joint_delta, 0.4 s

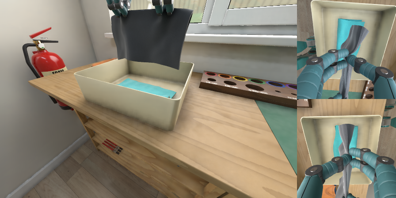R joints 113 9 -64 50 93 -102 -115, 477 128 252, 1 0 -100, -100 -1 -1, 0, tips 0 -1 140, 12 13 144, -12 14 145. L joints 111 71 -87 95 -69 91 45, 477 251 253, 0 0 -100, 100 -1 0, 0, tips 0 9 142, 12 -4 145, -12 -5 144. Torso joints 480. Base. Head 25 35. Camera 188 38 211, 74 35 -57, 42 -91 0

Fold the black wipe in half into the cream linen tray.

R499502500502500500500500t500520487i500481492m500479490 L500499500499500500501500t500478486i500521488m500517491 B501516500 E499500
